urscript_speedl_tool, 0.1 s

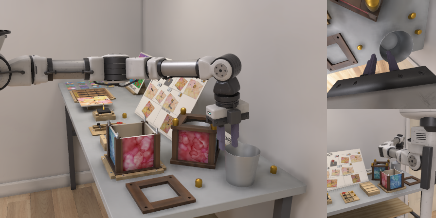R 191 379 916, 10 99 4, 93 -11 35, 30. Base. Camera 504, 0 29 96, 100 -1 0

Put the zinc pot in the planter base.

speedl(in_tool([-0.001, -0.012, 0.091, 0.00, 0.00, 0.00]), a=5)
rq_move(186)
set_base([0.000, 0.000, 0.00])
